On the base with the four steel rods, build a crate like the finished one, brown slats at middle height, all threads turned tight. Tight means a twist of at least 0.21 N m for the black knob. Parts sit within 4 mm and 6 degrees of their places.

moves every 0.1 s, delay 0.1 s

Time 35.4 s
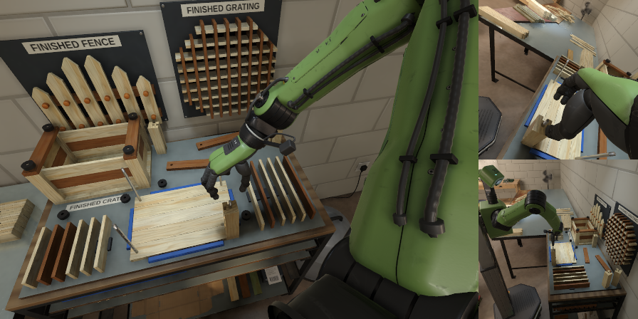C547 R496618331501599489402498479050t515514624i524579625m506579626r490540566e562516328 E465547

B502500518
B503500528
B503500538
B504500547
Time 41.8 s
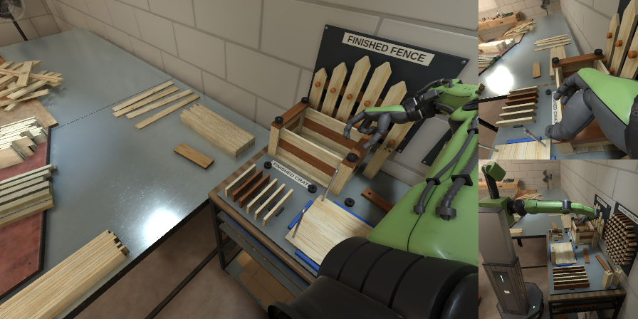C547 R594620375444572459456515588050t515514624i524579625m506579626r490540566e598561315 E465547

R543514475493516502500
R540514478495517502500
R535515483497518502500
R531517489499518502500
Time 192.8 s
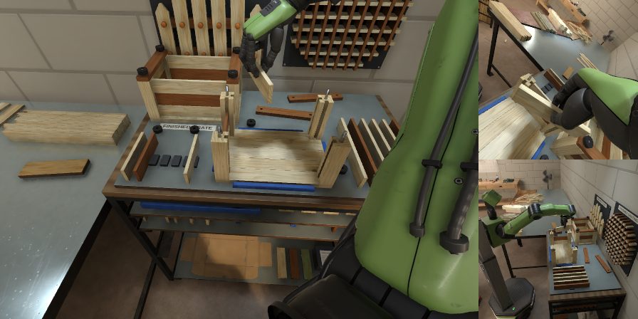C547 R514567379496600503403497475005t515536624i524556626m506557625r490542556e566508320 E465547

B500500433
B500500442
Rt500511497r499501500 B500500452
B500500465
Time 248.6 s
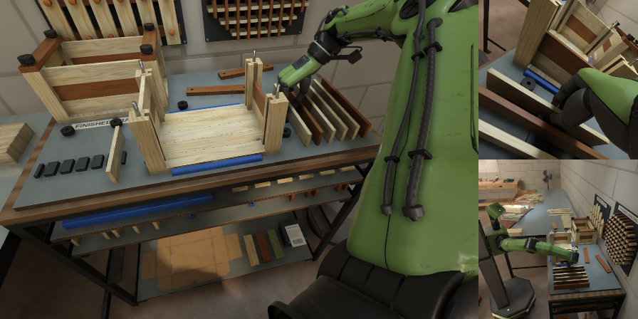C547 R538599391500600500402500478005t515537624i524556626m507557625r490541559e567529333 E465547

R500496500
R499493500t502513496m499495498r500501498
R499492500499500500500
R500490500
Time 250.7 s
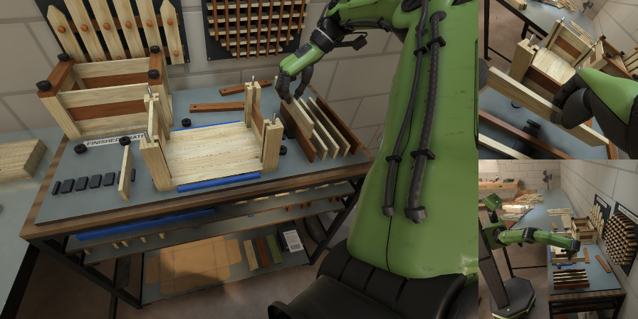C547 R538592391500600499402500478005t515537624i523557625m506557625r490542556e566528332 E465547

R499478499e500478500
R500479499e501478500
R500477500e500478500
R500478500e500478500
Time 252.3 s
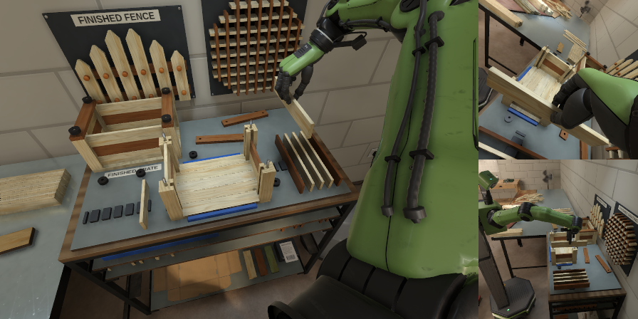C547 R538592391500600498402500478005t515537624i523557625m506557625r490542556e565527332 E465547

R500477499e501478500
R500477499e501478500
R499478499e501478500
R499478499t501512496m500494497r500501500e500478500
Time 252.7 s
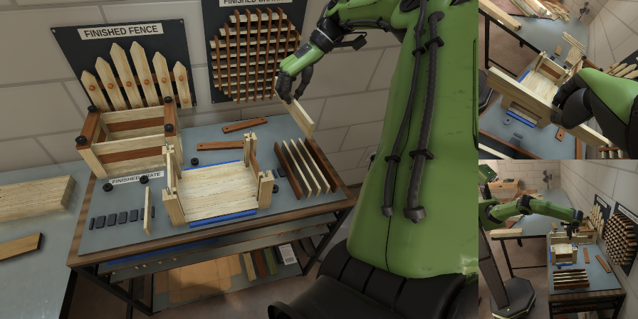C547 R538593391500600498403500478005t515537624i523557625m506557625r490542556e565527332 E465547

R500477500e500478500
R500476500e500478500
R500477499e500478500
R500478499e501478500
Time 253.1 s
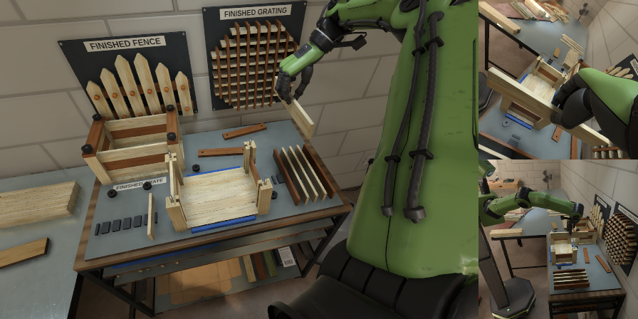C547 R538593391500600498403500478005t515537624i523557625m507557625r490543556e565527332 E465547

R500479499e501478500
R499480499e501478500
R499483500e501480500
R500487500e501485500
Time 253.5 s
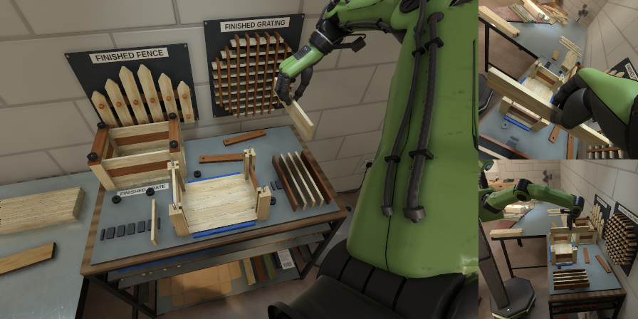C547 R538594391500600499402500478005t515537624i523557625m507557625r490543556e566528332 E465547

R500490500e501491500
R500494500e500495500
hold
hold
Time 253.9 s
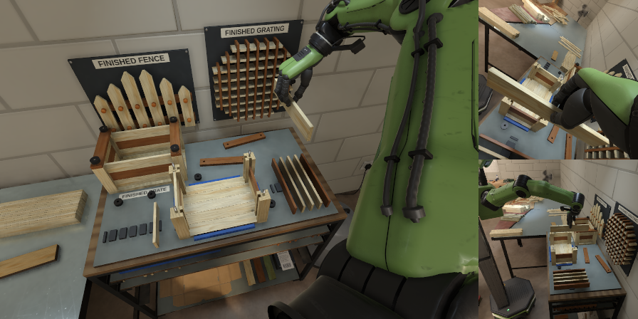C547 R538594391500600499402500478005t515537624i523557625m507557625r490543556e566528332 E465547

hold
R502501501502502503500
R504504503505504505500
R506507505507505507500
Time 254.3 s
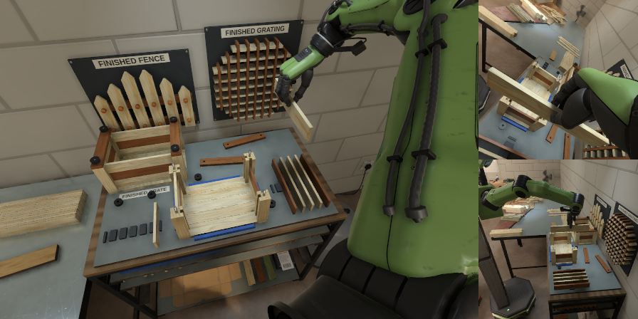C547 R539595392497600502402497480005t515537624i523557625m507557625r490543556e569528331 E465547

R506508506508506508500
R505510507509507510500
R504511509510509511500
R504512510511510511500
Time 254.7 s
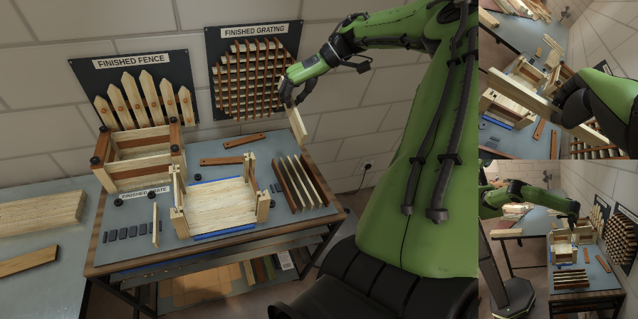C547 R541600396484597516402485490005t515537624i523557625m507557625r490543556e579533327 E465547

R503512509510510511500
R501513509510511511500
R500513510510512511500
R499513510509512511500
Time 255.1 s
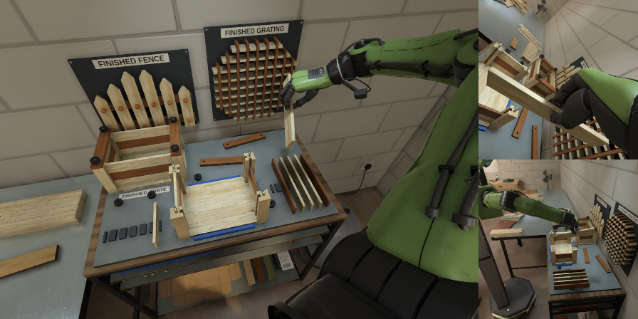C547 R541605401473590534405470503005t515537624i523557625m507557625r490543556e590543321 E465547

R498513509509513510500
R498514509508513510500
R497514509507514510500
R496515509506514510500
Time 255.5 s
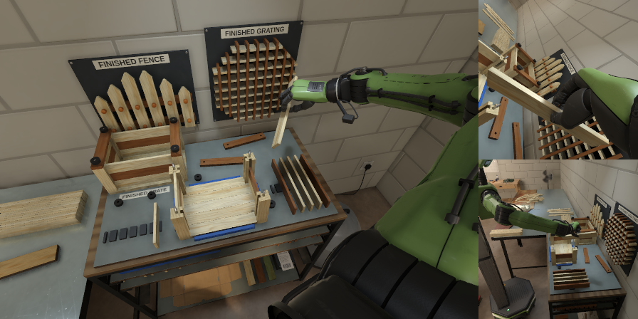C547 R540611405468581549412455517005t515537624i523557625m507557625r490543556e598557316 E465547

R496514509505515509500
R496516509504516509500
R495516508503516509500
R494518507502516509500
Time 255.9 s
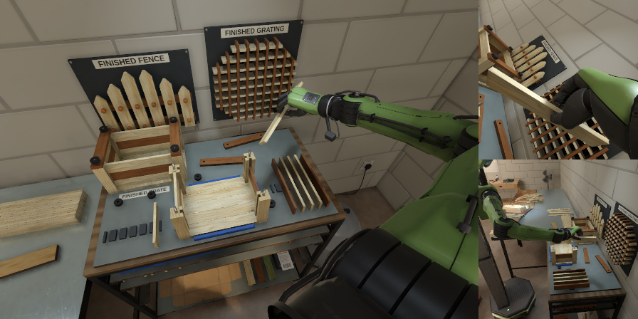C547 R538617410470573561425442533005t515537624i523557625m507557625r490543556e600574311 E465547

R493518507502516508500
R491518507500517508500
R488517506499517508500
R485516505498516508500
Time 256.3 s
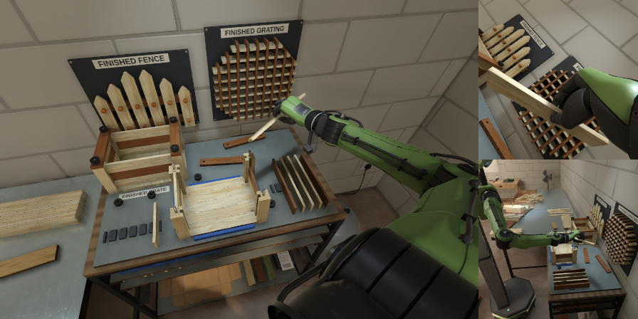C547 R535625413478570568443434549005t515537624i523557625m507557625r490543556e596593307 E465547

R480516505497516508500
R475514504495516509500
R470512504494515508500
R464509503492514508500
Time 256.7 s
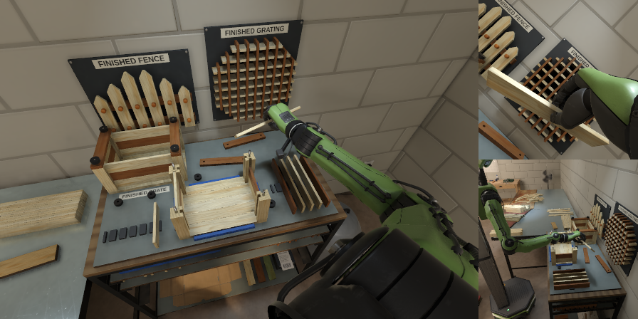C547 R527631415484572567462432563005t515537624i523557625m507557625r490543556e587607306 E465547

R459506502490513507500
R456504499488511505500
R455502496486509504500
R457502492485507502500
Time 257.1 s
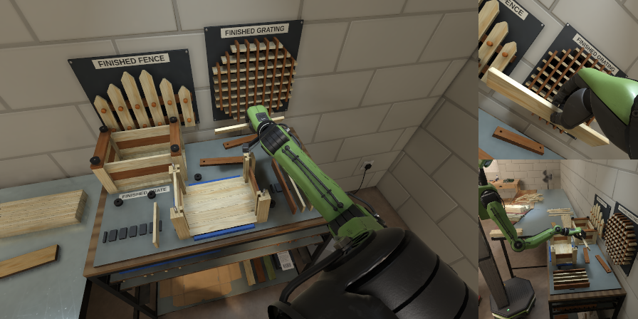C547 R507634414489582556482443580005t515537624i523557625m507557625r490543556e559624309 E465547

R459502489483505500500
R461503485482503498500
R464503482482501497500
R468503479482499496500t502512496m499494497
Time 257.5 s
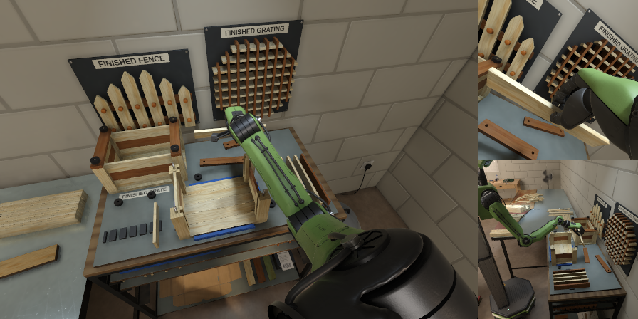C547 R491636407493594533486466593005t515537624i523557625m507557625r490543556e538626312 E465547

R471503478482498495500
R474506476483497495500
R477510476484496495500
R483518481488497497500
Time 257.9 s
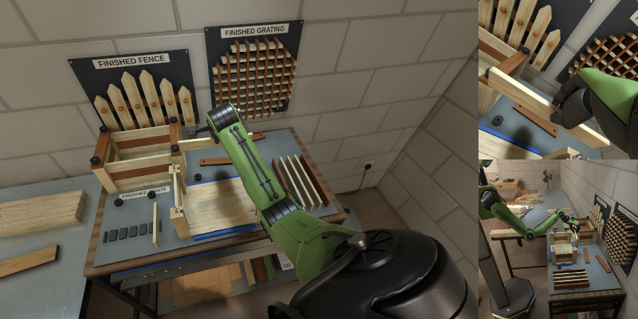C547 R480639397499600509480491598005t515537624i523557625m506557625r490543556e524624314 E465547

R489522489492498498500
R496521494
R499514498
R500510499500500501500
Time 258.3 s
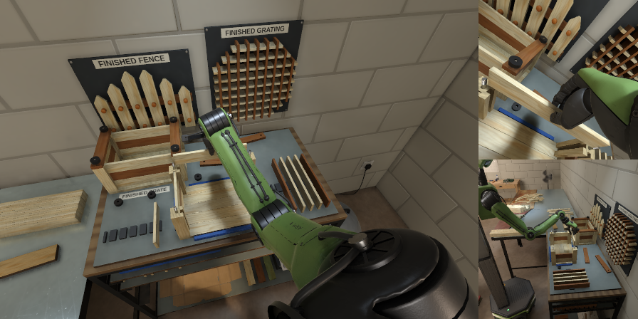C547 R477647393501600501478499598005t515537624i523557625m506557625r490543556e522625312 E465547

R499507500
R499505500
hold
hold
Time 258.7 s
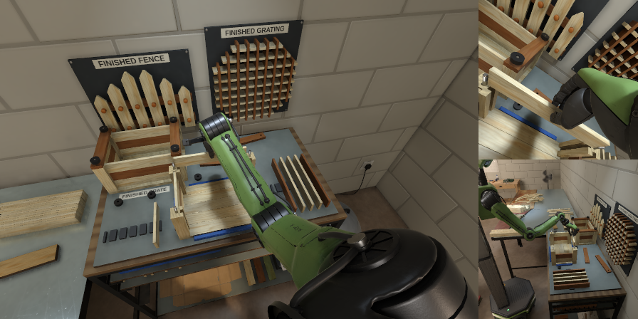C547 R477649393500600502478498598005t515537624i523557625m506557625r490543556e522626311 E465547

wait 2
R502499500500499498500
R503500500500498497500
R502500500500498498500
hold
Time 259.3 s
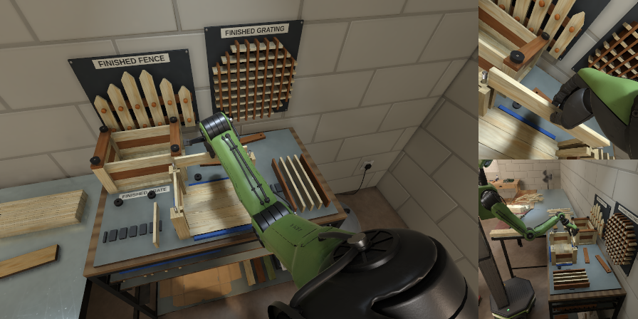C547 R478649393502600501476499597005t515537624i523557625m506557625r490543556e522626312 E465547

R500503500
R500506501
R501505499
R500502498
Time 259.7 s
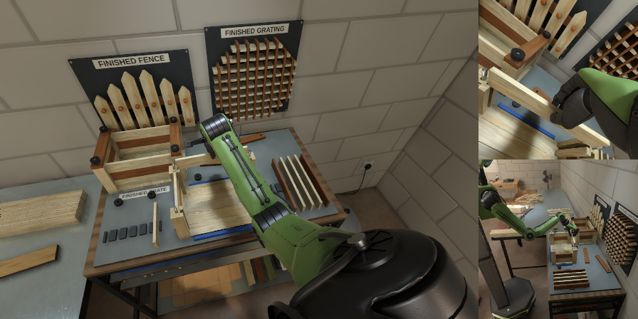C547 R478651394503600501476499597005t515537624i523557625m506557625r490543556e523626311 E465547

R499501499
R497501500500500501500
R498502500
R500503499
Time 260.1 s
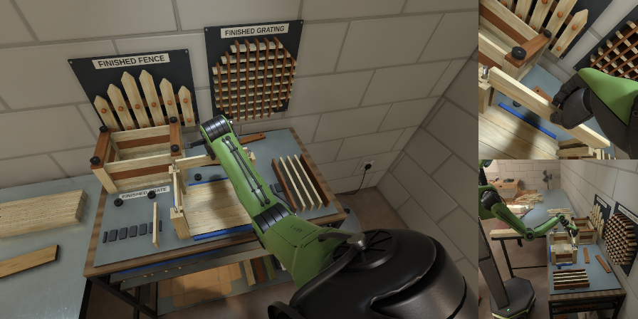C547 R477651393502600501476499597005t515537624i523557625m506557625r490543556e522626311 E465547

R500504500
R500503501
R500502501
R500501500
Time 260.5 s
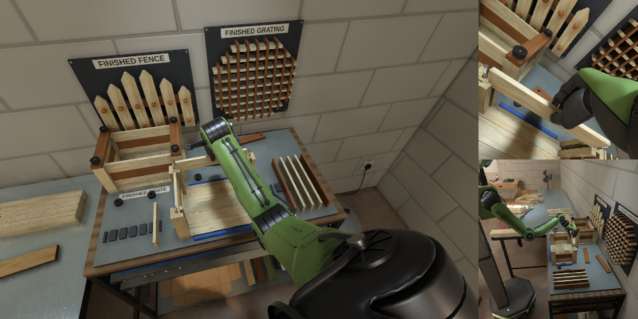C547 R478653393502600501476499597005t515537624i523557625m506557625r490543556e523626311 E465547

R501500499
hold
hold
hold
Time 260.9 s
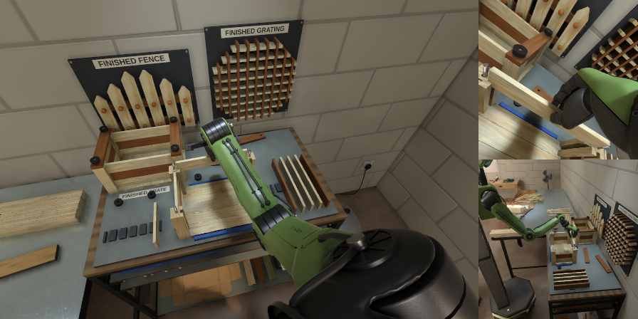C547 R478653393502600502476499597005t515537624i523557625m506557625r490543556e523627310 E465547

Rt502521492i498489496m500490495r500500501
Rt503531485i497483493m499485492
Rt504533483i497482492
Rr500500499
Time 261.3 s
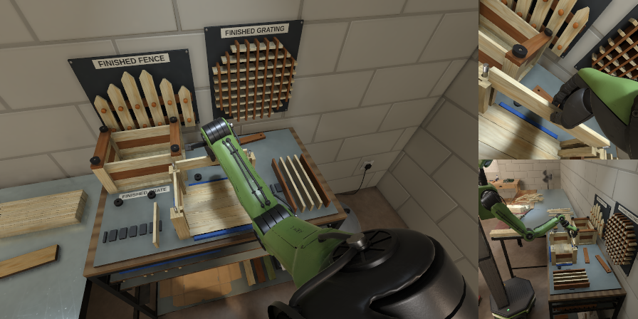C547 R478653393502600501476499597004t515538624i524556625m506556624r490543557e523627310 E465547

Rm499485491
hold
R499500499t502533483i492483492m501485492
R499503499e499504500
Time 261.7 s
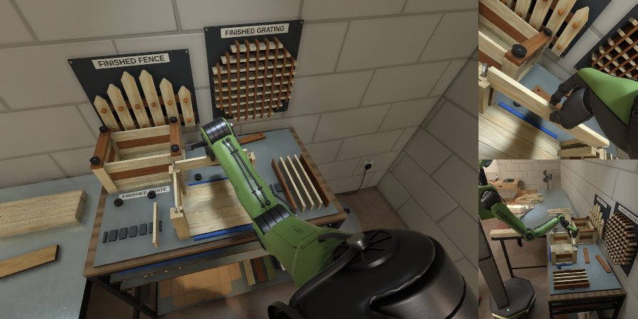C547 R478653393502600502476499597003t517537624i528555625m501555624r490543556e523627310 E465547

R499510500e499510500
R500517500e500517500
R500523500e500521500
R501527500e501523499
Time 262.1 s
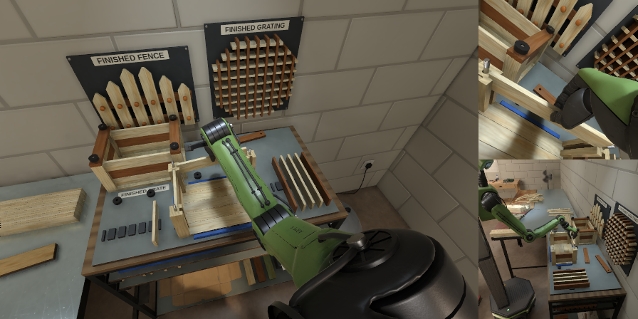C547 R478654393502600502476499597003t516538624i518556625m506556624r490543556e523628310 E465547

R500525500e500522499
R500522500e500521500
R500520500e500520500
R500520500t502533484i502483493e500520500
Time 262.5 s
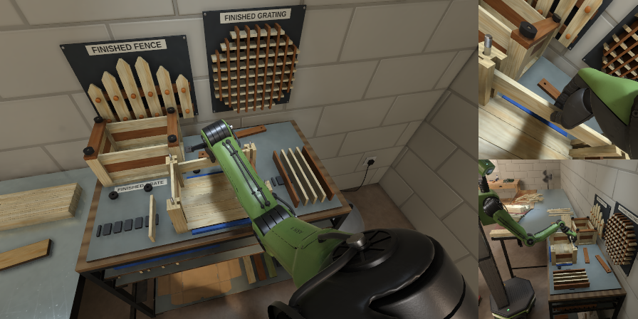C547 R478655393502600501476499597003t516538624i518556625m506556624r490543556e523628310 E465547

R500519499e500520500
R500519499e500520500
R500518500e500520500
R499519500e499520500
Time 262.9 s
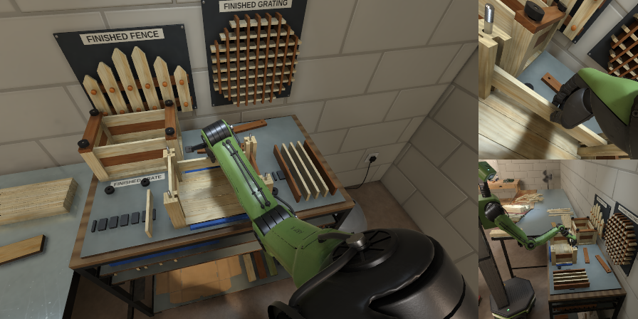C547 R478655393502600501476499597003t516538624i524556625m507556625r490543556e523627310 E465547

R498520499e499520500
R499517500e499520501
R499510499e499516502
hold
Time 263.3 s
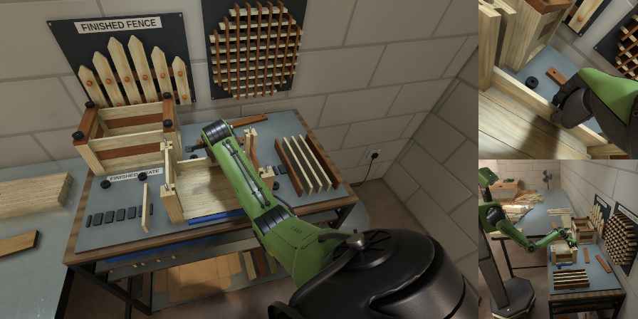C547 R478654393502600501476499597003t516538624i524556625m507556625r490543556e523627310 E465547

hold
hold
R500501500
hold
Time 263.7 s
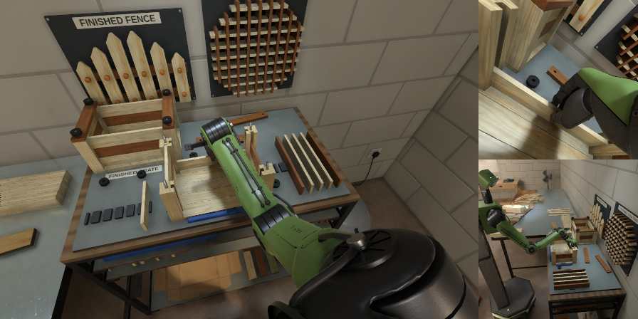C547 R478653393502600502476499597003t516538624i524556625m507556625r490543556e523626311 E465547

Rt500521492i497490496m499491496
Rt500504499i500498499m500498499
Rt500499500i500501500m500501500
Rt500498500i501503500m500502500
Rt500497500i500503500m500503500
Rt500494500i500506500m500506500r500499502
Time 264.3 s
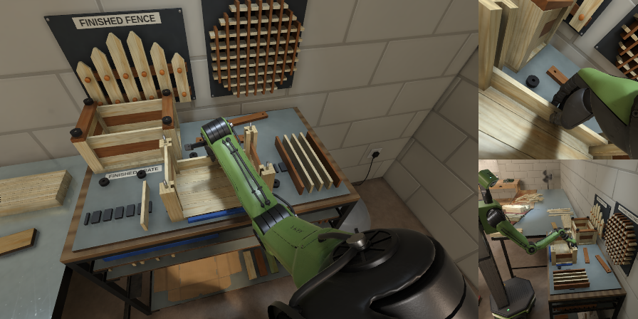C547 R478653393502600502476499597009t516535625i524559625m507558625r490543556e523626311 E465547

Rt500493500i500507500m500508500r500499505
Rm500505500r500497506
Rt499498500r500498506
Ri499500500r500499505
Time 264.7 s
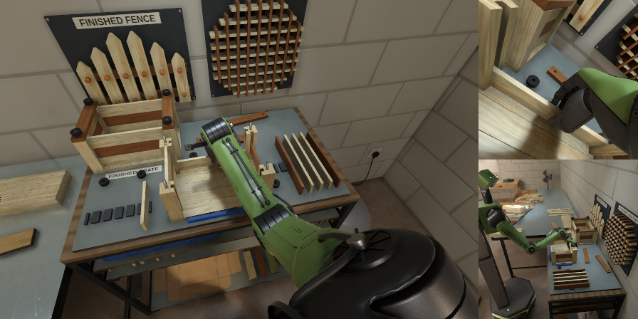C547 R478653393502600501476499597022t516528625i524565625m507565625r490541560e523626311 E465547

R500499500i499500500r500500504
R500495500
R500490500
R500488500
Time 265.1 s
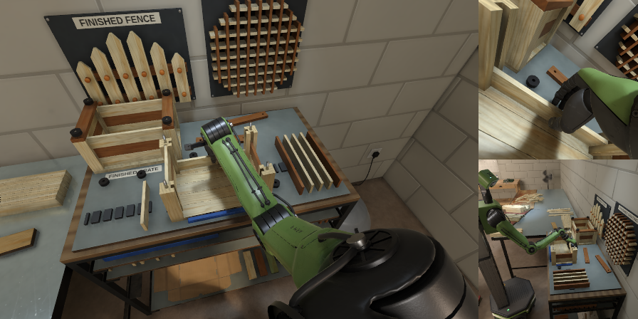C547 R478652393502600502476499597022t515528625i523566625m507565625r490540566e523626311 E465547

R500484500500500500500t500502500i500498500m500499501
R500476500t501509498i500496499m500497499r500500499
R499468500500500499500t500502500i500498500m500499500r500500501
R499462500t500507498i500497499m500497499r499500500
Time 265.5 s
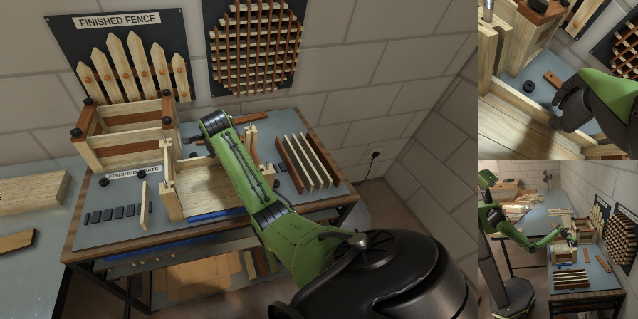C547 R478643393502600502476499597015t515533624i523563625m507564625r490540565e521624314 E465547

R500463500t501515495i499493498m499492497r500500498
R500471500500501500500t500499500i500501500m499500500r501500500
R500481500t501504499i500498500m500498500r500500499
R500492500500500500500t499492503i501504501m500503502r500500501
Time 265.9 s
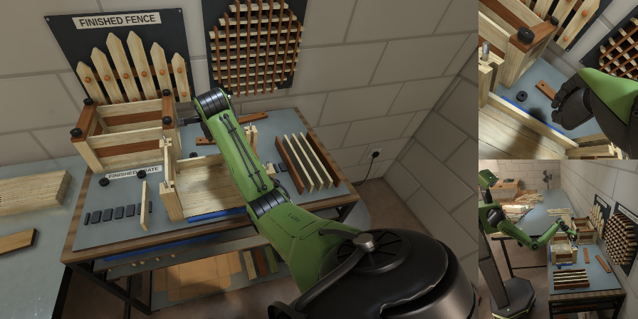C547 R478630393503600502477499597002t516542621i523559624m506559623r490540565e519620318 E465547

R500498500t500503499i500498499m500498499r500500499
Rt499494502i500501501m500501501r500500501
hold
hold
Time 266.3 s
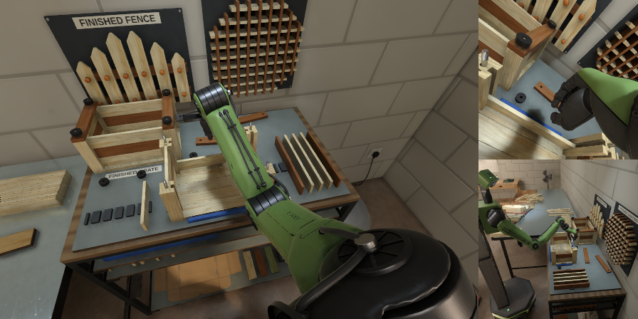C547 R478628393503600502477499597009t515536623i523561625m506561625r490540565e519619318 E465547

hold
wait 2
R500499500
R500494500e500493500
R500485500e500485500
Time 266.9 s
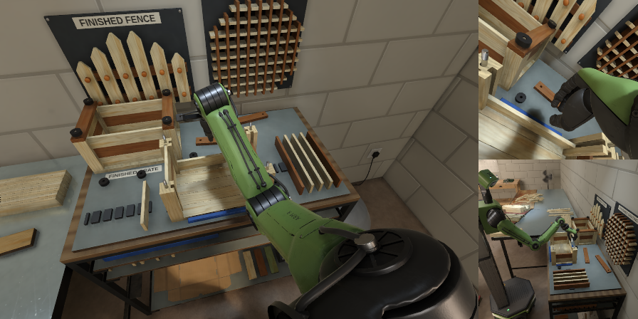C547 R478628393503600502477499597013t515533624i523561626m506561625r490540566e519619318 E465547

R500477500e500479501
R500473499e499477502
R500476500e499478501
R500479500e500479500
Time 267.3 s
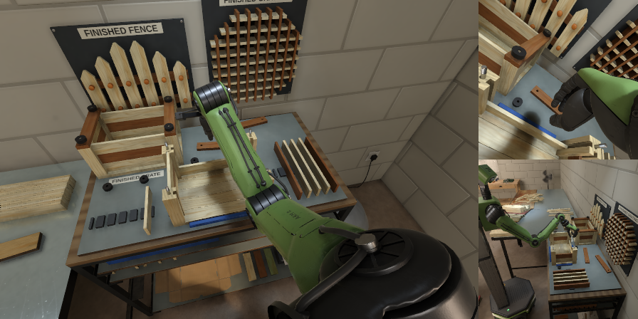C547 R478626393503600502477499597013t515533624i523561626m506561625r490540566e519618319 E465547

R500481500e500480500
R500483500e501481499
R500490500e501486498
hold
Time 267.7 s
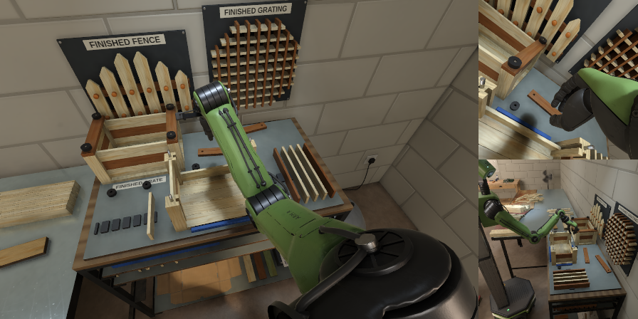C547 R478628393503600502477499597013t515533624i523561626m506561625r490540566e519619319 E465547

hold
hold
hold
hold
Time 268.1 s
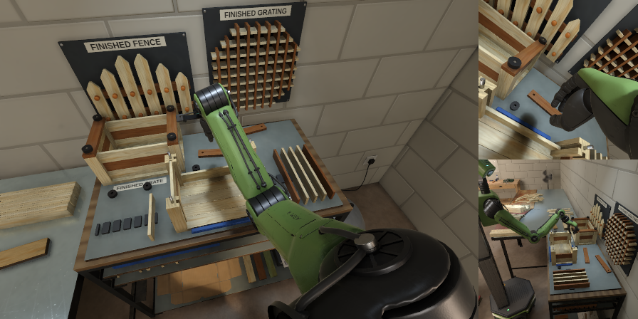C547 R478628393503600502477499597013t515533624i523561626m506561625r490540566e519619318 E465547

B500500507
B500500523
R499500500 B500500540
B500500547
R498500499 B500500541
